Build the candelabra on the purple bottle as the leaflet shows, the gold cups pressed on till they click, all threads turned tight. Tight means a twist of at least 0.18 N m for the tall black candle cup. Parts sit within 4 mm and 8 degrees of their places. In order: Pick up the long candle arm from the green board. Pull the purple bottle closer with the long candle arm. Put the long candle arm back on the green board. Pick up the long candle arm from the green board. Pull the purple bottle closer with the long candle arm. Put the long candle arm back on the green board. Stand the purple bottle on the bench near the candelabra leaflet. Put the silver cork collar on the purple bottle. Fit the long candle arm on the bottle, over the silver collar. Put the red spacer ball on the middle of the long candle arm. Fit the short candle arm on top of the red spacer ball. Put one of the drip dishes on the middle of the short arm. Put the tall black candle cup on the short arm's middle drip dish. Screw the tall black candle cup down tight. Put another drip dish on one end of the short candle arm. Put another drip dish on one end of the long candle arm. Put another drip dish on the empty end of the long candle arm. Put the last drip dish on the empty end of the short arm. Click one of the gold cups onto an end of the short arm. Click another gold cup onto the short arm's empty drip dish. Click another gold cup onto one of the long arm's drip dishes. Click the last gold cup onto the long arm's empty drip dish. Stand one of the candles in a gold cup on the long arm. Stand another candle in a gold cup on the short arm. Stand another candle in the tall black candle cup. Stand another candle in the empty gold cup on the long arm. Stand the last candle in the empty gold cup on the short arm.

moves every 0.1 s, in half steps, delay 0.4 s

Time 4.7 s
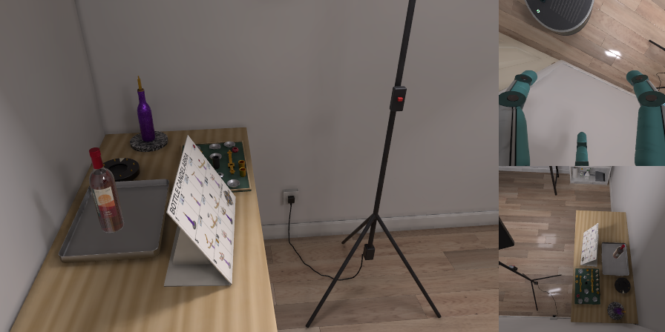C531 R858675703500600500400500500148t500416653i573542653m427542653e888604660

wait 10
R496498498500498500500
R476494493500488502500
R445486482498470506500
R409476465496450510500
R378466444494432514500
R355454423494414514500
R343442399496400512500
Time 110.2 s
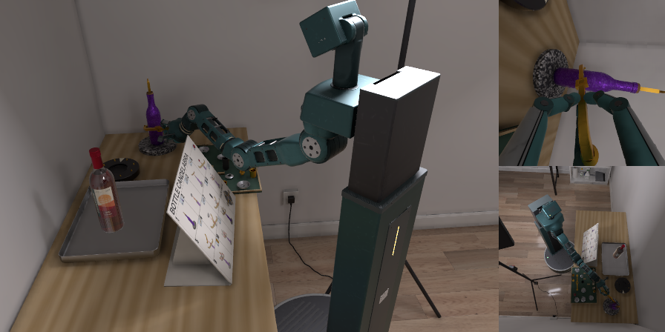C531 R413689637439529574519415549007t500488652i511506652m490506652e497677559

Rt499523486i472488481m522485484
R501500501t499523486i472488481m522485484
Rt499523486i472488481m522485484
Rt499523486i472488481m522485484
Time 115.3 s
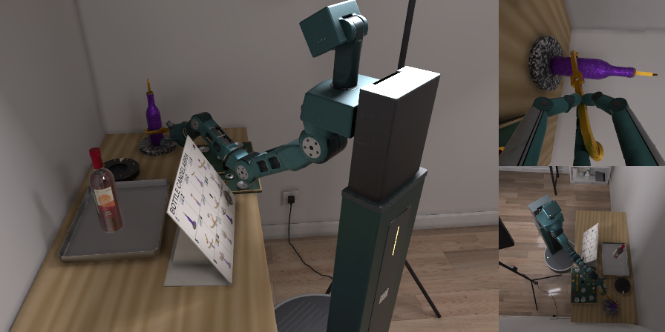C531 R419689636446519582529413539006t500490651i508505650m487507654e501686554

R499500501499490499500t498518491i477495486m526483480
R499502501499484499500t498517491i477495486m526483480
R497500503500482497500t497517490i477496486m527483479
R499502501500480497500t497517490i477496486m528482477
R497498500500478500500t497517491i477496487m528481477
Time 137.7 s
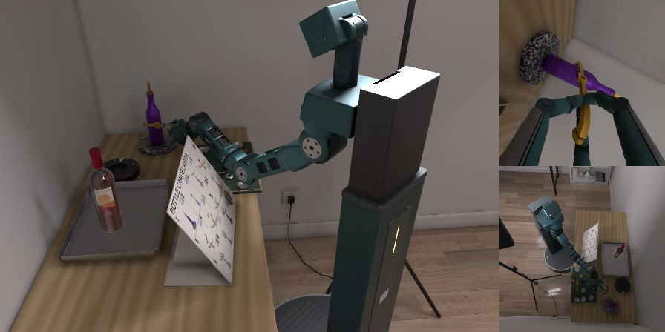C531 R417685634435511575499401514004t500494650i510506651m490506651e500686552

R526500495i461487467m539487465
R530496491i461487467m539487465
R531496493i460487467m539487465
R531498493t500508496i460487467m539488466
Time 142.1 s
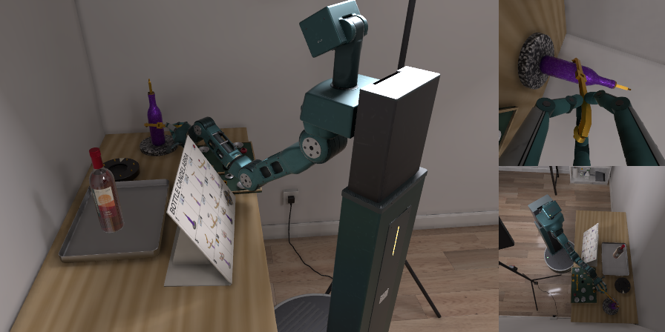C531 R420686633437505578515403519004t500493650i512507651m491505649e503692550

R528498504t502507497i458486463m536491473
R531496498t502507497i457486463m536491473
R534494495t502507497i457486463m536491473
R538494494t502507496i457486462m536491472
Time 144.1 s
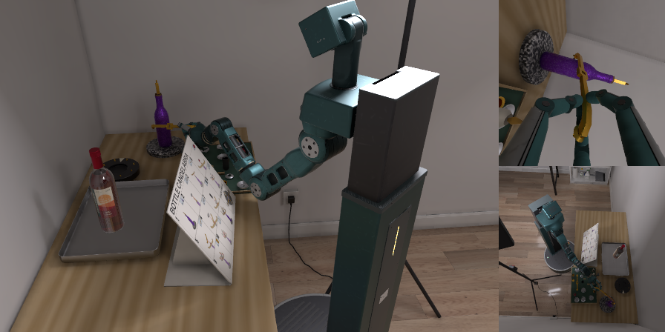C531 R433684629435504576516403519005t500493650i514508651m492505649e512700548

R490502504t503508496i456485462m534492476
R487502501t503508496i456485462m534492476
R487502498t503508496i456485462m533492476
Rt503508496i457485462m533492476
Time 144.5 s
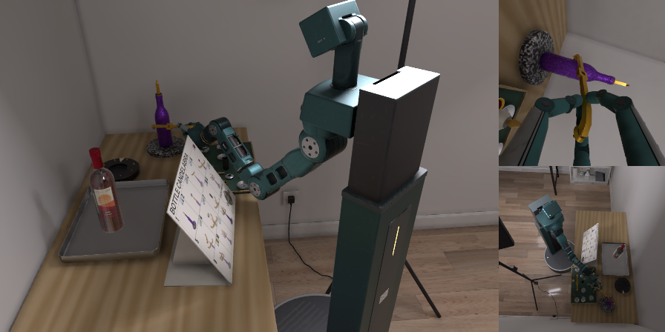C531 R432684629436505576515403519005t500493650i513508651m492504648e512699548

Rt503508496i457485462m533492476
R500500503t503509496i457485462m533492476
Rt503509495i457485462m533492476
R503500503t503509495i457485462m533492476
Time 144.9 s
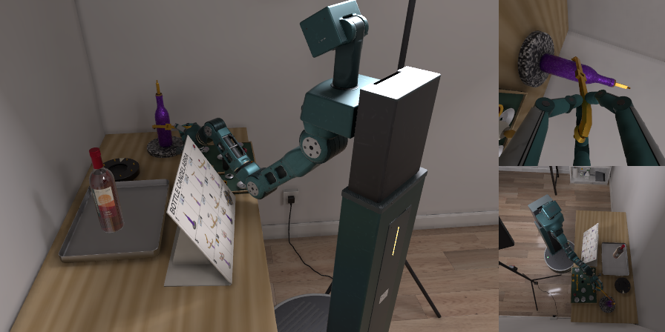C531 R430685629438506578515403519004t500493650i513507651m492504649e509698547

R510500505t503509495i457485462m533492476
R517500506t503509495i457485462m533492476
R521498505t503509495i457485462m533492477
R521498502t503509495i457485462m533492477
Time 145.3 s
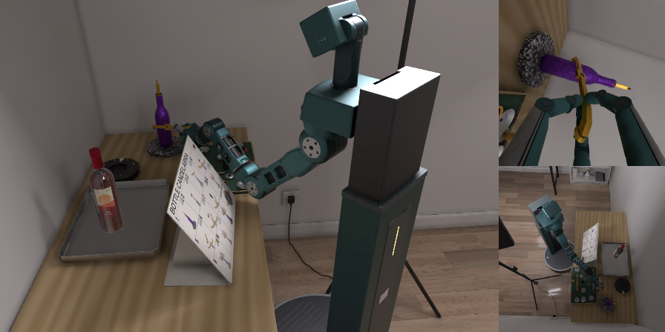C531 R429685629438506579515403519004t500493650i513507651m492504649e509698547

R524496497t503509495i456485462m533492477
R527494494t503509495i456485462m533492477
R530492494t503509495i456485462m533492477
R530494494t503509495i456485462m533492477
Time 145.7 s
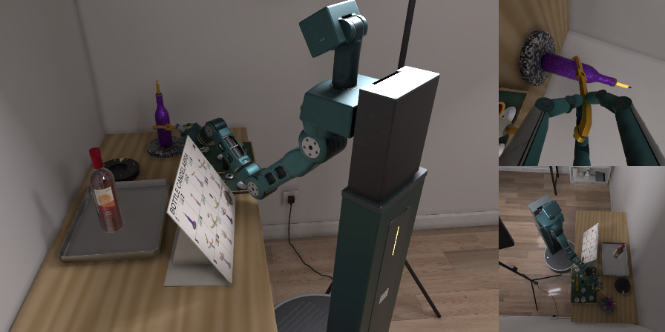C531 R431685629438506578515403519004t500493650i513507651m492504649e510698547

R524496497t503509495i456485462m533492477
Rt503509495i456485461m533493477
Rt503509495i456485462m533493478
R516498502t503509495i456485462m533493478
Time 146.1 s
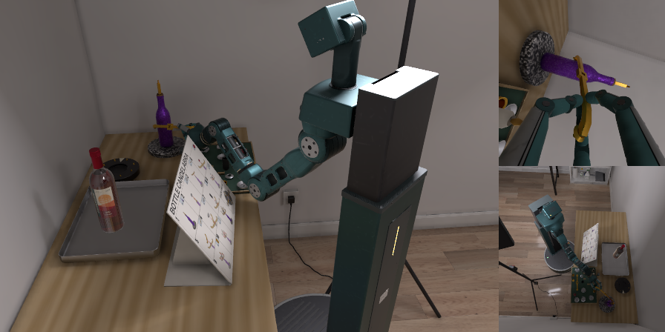C531 R433685628436506577515403519005t500493650i513508651m492505649e512700547

Rt503509495i456485462m533493478
Rt503510495i456484462m533493478
R511498503501504499500t503510495i456484462m532493478
R510496505501500499500t503510495i456484462m532493478
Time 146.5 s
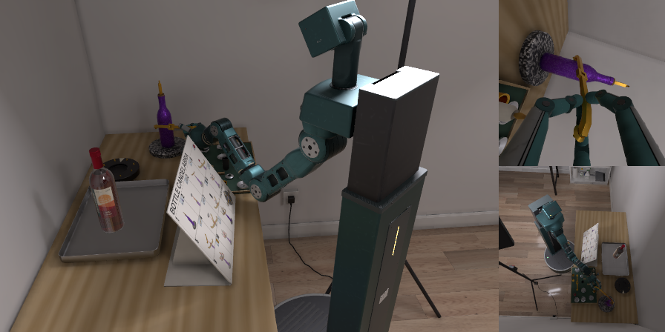C531 R435684627436505577515403519005t500493650i513508651m492505649e512701547

R507496504500496497500t504510494i456485461m532493478
R503496503500494497500t504510494i456485461m532493478
R500496503501494499500t504510494i457485461m532493478
R499496501501492499500t504510494i457485461m532493478
R496496498501490499500t504510494i457485461m532493478
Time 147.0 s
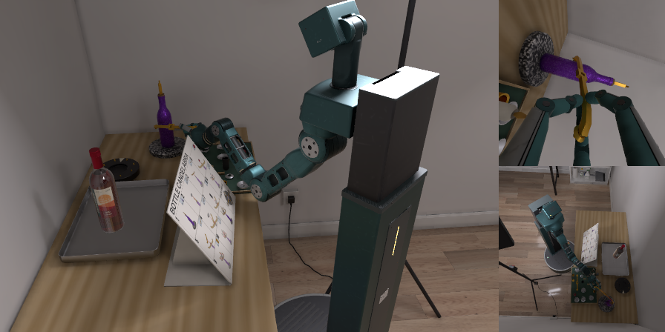C531 R435684627434505575515403520004t500493650i513507651m492505649e513701547

R497496494500488500500t504510495i457485462m532493478
R503490483501484499500t504510495i458485462m532493478
R514482474504478499500t504510495i458485462m532493478
R527478464506474497500t504510494i458485462m532493478
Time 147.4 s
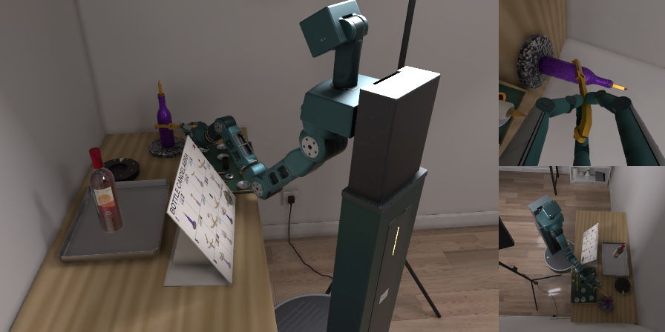C531 R435684628429505571513403520004t500493650i512507651m492505649e514700549

R539476463507476496500t504510494i458485462m532493478
R545480475519482491500t504510494i458485462m532493478
R551488488532488484500t504510494i458485462m532493478
R568492494542492480500t504510494i458485462m532493478
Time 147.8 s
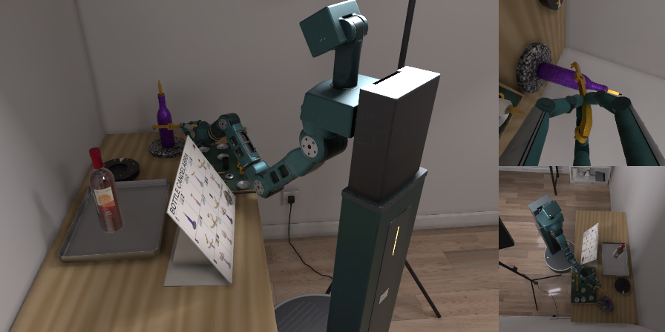C531 R435682625422505562509403520003t500493650i512507651m492505649e516700551

R586488499546494479500t504510494i458485462m532493478
R598490499549494479500t504510494i458485462m532493478
R602494501549494479500t504510494i458485462m532493478
R603500502549494479500t504510494i458485462m532493478
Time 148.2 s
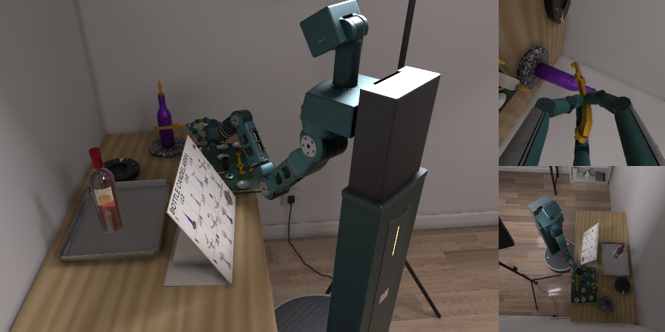C531 R444678619414505551500400509003t500493650i512507650m492505649e521703551

R597504505549492479500t504510494i458485462m532493478
R583508507549492482500t504510494i458485462m532493478
R568510508551492485500t504510494i458485462m532493478
R559512508551492488500t504510494i458485462m532493478
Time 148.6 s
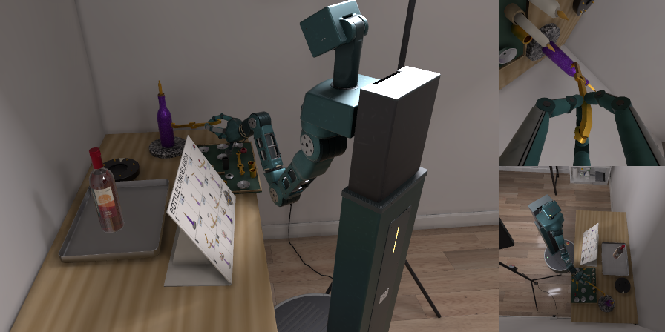C531 R463676618412501548485404475003t500493650i512507650m492505649e531708547

R559514510551490488500t504510494i458485462m532493478
R560518512551490488500t504510494i458485462m532493478
R562520513553490489500t504510494i458485462m532493479
R562522513553492489500t504510494i458485462m532493479
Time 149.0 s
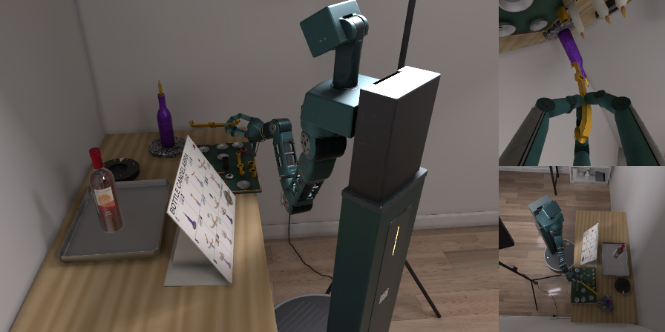C531 R481678619409498542475422443003t500493650i512507650m492505649e541713541

R565522513551492488500t504510494i458485462m532493478
R565522513551492488500t504510494i458485462m532493478
R566522515551490488500t504510494i458485462m532493478
R565522513550492489500t504510494i458485462m532493478
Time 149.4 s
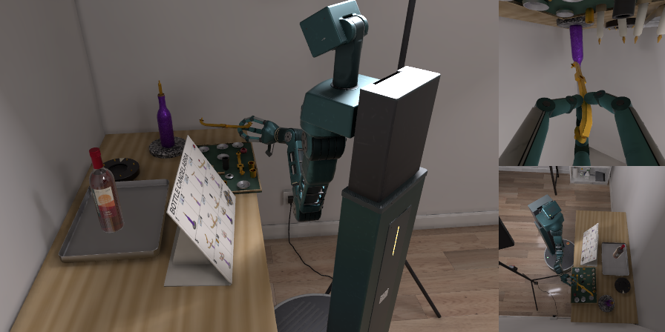C531 R493681621406492533475451417003t500493650i512507650m492505649e548716535

R559518513546492490500t504510494i458485462m532493478
R548514510537494493500t504510494i458485462m532493478
R534508507527496494500t504510494i458486462m532493478
Rt504510494i458486462m532493478
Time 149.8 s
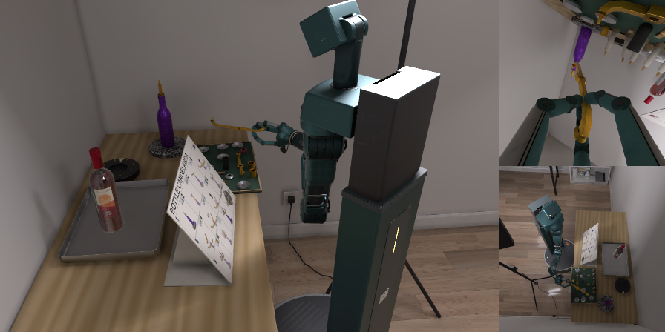C531 R506685624403490524478486403003t500493650i512507650m492505649e553717534

R503500500504498499500t504510494i458486463m532493479
Rt504510494i458486463m532493479
Rt504510494i458486463m532493479
Rt504510494i458486463m532493479
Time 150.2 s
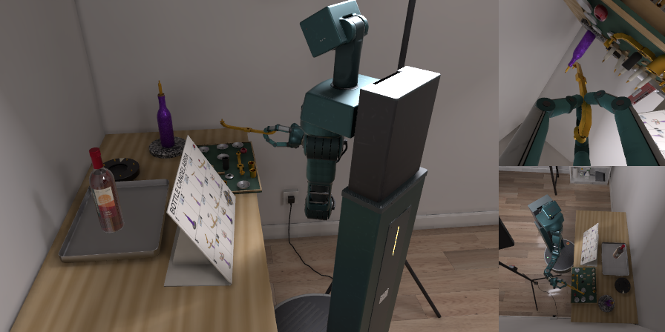C531 R517689626402491517482513403003t500493650i512507650m492505649e558715537

R500508500t504510494i458486463m532493479e500510500
R499524499t504510494i458486463m532493479e500526500
R500542500t504510494i458486463m532493479e500540500
R500552500t504510494i458486463m532493479e500546497
R500554500t504510494i458486463m532493479e500546497
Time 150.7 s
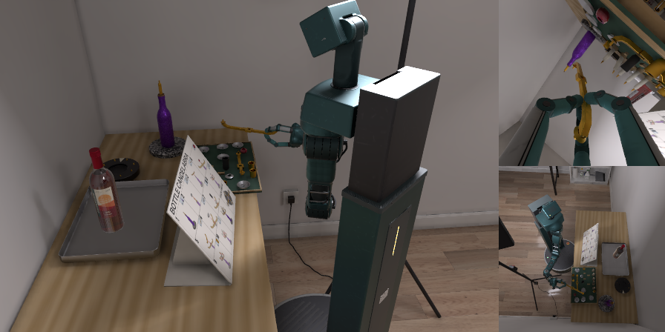C531 R517689626402491516483515403003t500493650i512507651m492505649e558715538

R500550500t504510494i458486463m532493479e500544497
R500542500t504510494i458486463m532493479e500542500
R500538500t504510494i458486463m532493479e500542500
R500540500t504510494i458486463m532493479e500542500
